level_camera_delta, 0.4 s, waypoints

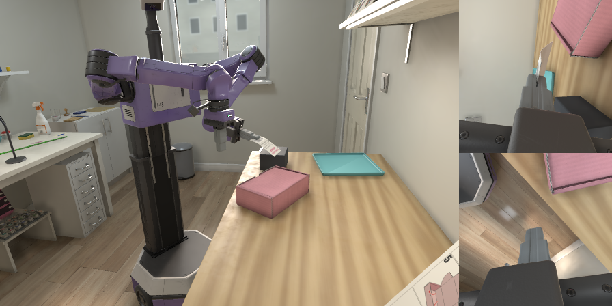R -41 281 866, 0 100 0, 70 0 -71, 0. L 87 318 1072, 84 27 -47, -24 96 14, 0. Base. Camera 1305, -2 33 94, 100 5 0

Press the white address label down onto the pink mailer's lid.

R503502499500500500500 L503502499500500500499 B581501513
